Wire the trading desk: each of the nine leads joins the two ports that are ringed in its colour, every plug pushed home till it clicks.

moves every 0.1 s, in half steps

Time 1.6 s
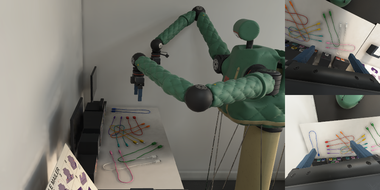C518 R531622766500600500521500402110e618510839 L501628639500600500521500402110e570590534

R504496499 L502498498
R502492498 L502492498
R502482498e480488496 L504482499e495490507
R504466499e480472496 L504468499e495474507
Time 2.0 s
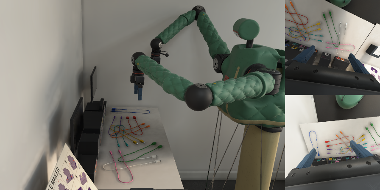C518 R530620766500600500521500402110e618509839 L501626640500600500521500402110e570589535

R504454499e482462496 L504454499e495462507
R504446499e486462496 L504446497e493460509
R504452499e482464496 L502452498e493466509
R502454498e480462497 L502454498e493464509
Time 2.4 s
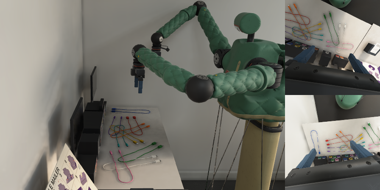C518 R531610766500600500521500402110e619500839 L501616639500600500521500402110e570579535

R502458498e478462497 L502460498e495464507
R502454498e480460496 L502456498e495462507
R504456499e480462496 L502458498e495464507
R504456499e480462496 L504456499e495464507
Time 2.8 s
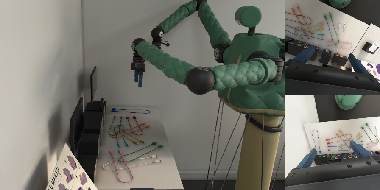C518 R531601766500600500521500402110e619491839 L501607639500600500521500402110e570570535

R504456499e480464496 L504456499e495464507
R504458499e478464495 L504458499e493466507
R502464498e476466497 L502464498e493470507
R502474498e472470496 L502474498e495476507
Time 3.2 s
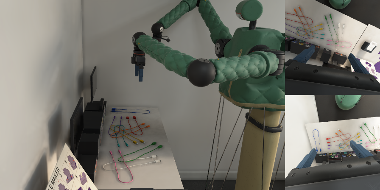C518 R531593766500600500521500402110e618482839 L501599639500600500521500402110e570562535

R502486498
hold
R504496499
hold
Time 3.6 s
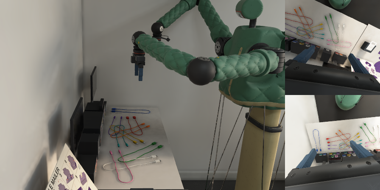C518 R530593766500600500521500402110e618480839 L501598639500600500521500402110e570560535

hold
B500501501
B502509511
B505523528
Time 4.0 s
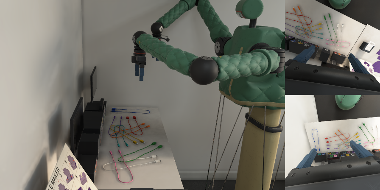C518 R529593761500600499523499403110e616480837 L503598634500600499523499403110e572560531

B507535543
B507540550
B507537546
B506527533
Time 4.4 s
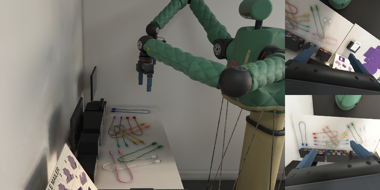C518 R520592718500600501536501407110e595479810 L511599588500600501536501407110e595561501

B503513517
hold
hold
hold
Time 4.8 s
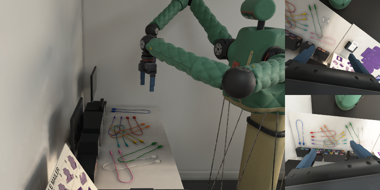C518 R519593720500600499537499407110e595482808 L513597591500600499537499407110e596559498

hold
hold
hold
hold
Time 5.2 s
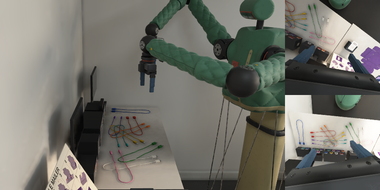C518 R519592716500600501538500407110e591479804 L513599586500600500538500407110e600561496

hold
hold
R505522521500498500500 L504494515 B500500500
R508550519 L504496502
